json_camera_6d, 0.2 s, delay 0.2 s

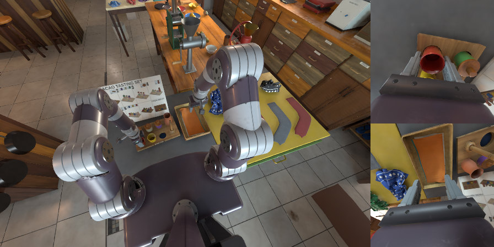R 65 -93 755, -5 35 94, -96 26 -14, 60. L -301 120 835, -1 48 88, -37 -81 45, 55. Base. Camera 845, 0 -49 -87
{"right": {"position": [0.065, -0.093, 0.755], "rotation": [0.291, 0.901, -0.322, -0.956, 0.257, -0.144], "gripper": 0.060}, "left": {"position": [-0.301, 0.120, 0.835], "rotation": [-0.928, 0.323, -0.185, -0.372, -0.815, 0.445], "gripper": 0.055}, "base": [0.000, 0.000, 0.000]}

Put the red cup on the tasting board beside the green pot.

{"right": {"position": [0.065, -0.093, 0.755], "rotation": [0.291, 0.901, -0.322, -0.956, 0.258, -0.143], "gripper": 0.060}, "left": {"position": [-0.300, 0.124, 0.842], "rotation": [-0.928, 0.323, -0.185, -0.372, -0.814, 0.445], "gripper": 0.050}, "base": [0.000, 0.000, 0.000]}
